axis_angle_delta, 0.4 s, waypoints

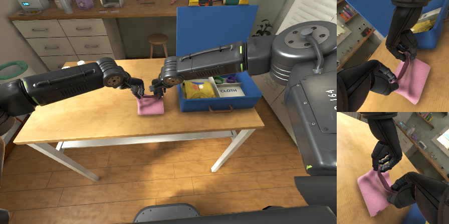R 571 5 94, -7 2 -100, 90 43 -6, 2, tips 13 34 103, 18 48 105, 4 49 105, -10 44 102, -23 46 92. L 576 87 95, -7 -3 -100, -88 47 5, 0, tips 13 -35 104, 18 -47 105, 3 -47 105, -11 -42 102, -23 -44 92. Base. Camera 130 -5 540, 62 -5 -79, -8 -100 0

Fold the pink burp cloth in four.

right position: 4.4 -0.3 -1.6; rotation: -0.45 0.87 0.19 2.6; gripper: 0.1; thumb: 0.1 0.9 -0.3; index: -0.1 -0.6 -0.2; middle: 0.0 -0.2 -0.1; ring: 0.0 0.1 0.0; little: 0.0 0.0 0.0
left position: 4.6 -0.1 -1.5; rotation: 0.56 0.81 -0.16 3.2; gripper: 0.1; thumb: 0.1 -1.1 -0.4; index: -0.1 0.7 -0.3; middle: 0.0 0.4 -0.2; ring: 0.0 0.0 0.0; little: 0.0 0.0 0.0
base: -0.1 0.1 0.0
